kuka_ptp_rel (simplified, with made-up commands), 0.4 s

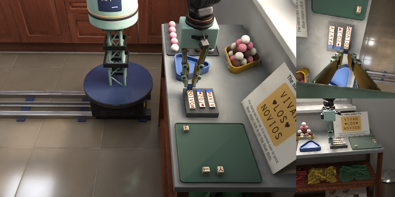R joints -27 53 100 0 27 27, 744 360 73, 0 -1 -100, 1 -100 1, 19. Torso joints 231. Base. Camera 1583 189 751, -73 1 -68, 0 100 1

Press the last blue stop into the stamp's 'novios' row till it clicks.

PTP_REL {A1 -0.02, A2 0.94, A3 -0.20, A4 -0.02, A5 -0.76, A6 0.04}
GRIP(9.9)
